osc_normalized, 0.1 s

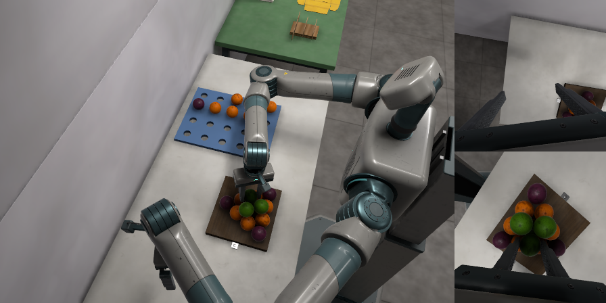R 406 131 884, 0 0 -100, 81 59 0, 52. L 502 504 1073, 0 0 -100, 41 -91 0, 128. Camera 244 782 2079, 21 -54 -81, -92 -39 2

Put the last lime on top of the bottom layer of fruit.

[-0.005, -0.004, -0.003, 0.000, 0.000, 0.000, -0.04, 0.000, 0.000, 0.000, 0.000, 0.000, 0.000, -1.00]
